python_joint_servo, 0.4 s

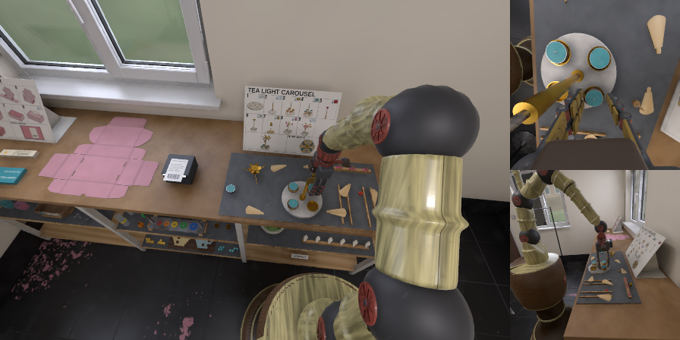R joints 5 9 38 98 0 34 -100, 531 -42 61, 0 0 -100, 100 9 0, 48. Torso joints 185. Base. Camera 50 192 865, 57 1 -82, 2 -100 0
arm.servo_j([0.086, 0.160, 0.670, 1.707, 0.004, 0.600, -1.747])
arm.gripper.move(0.048)
torso.move(0.185)
base.move(0.000, 0.000, 0.000)

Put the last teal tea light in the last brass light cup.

arm.servo_j([0.088, 0.138, 0.656, 1.714, 0.003, 0.627, -1.748])
